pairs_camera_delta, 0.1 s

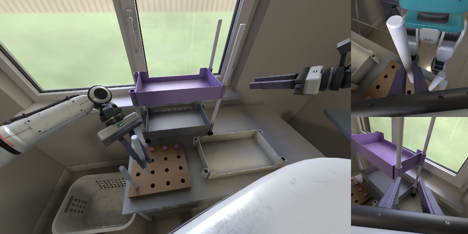R 324 -136 471, -64 -14 75, 71 -49 51, 44. L -105 157 406, 52 84 14, -68 51 -53, 15. Base. Head -25 44. Camera 1372, 0 -72 -69

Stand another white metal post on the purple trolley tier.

R: position x=+0 y=+0 z=+0 | L: position x=-6 y=-51 z=-14 rotation rx=-0.5 ry=-6.0 rz=-5.8 grip=-15
